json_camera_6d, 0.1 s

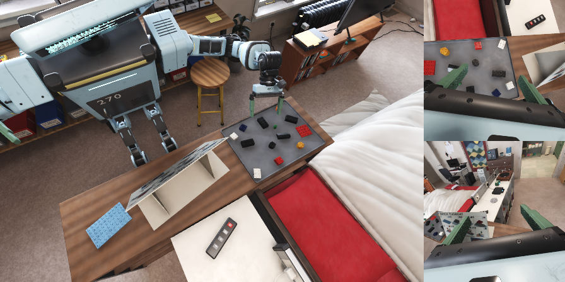R -503 37 439, 75 66 3, -60 69 -41, 110. L 232 -121 851, 4 91 42, -99 9 -11, 110. Base. Camera 896, 1 -48 -87
{"right": {"position": [-0.503, 0.037, 0.439], "rotation": [0.296, -0.290, -0.910, -0.596, 0.688, -0.413], "gripper": 0.110}, "left": {"position": [0.232, -0.121, 0.851], "rotation": [0.139, 0.413, -0.900, -0.990, 0.091, -0.111], "gripper": 0.110}, "base": [0.000, 0.000, 0.000]}

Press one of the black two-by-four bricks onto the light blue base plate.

{"right": {"position": [-0.503, 0.037, 0.439], "rotation": [0.296, -0.290, -0.910, -0.596, 0.688, -0.413], "gripper": 0.110}, "left": {"position": [0.243, -0.131, 0.880], "rotation": [0.197, 0.506, -0.840, -0.978, 0.164, -0.130], "gripper": 0.110}, "base": [0.000, 0.000, 0.000]}
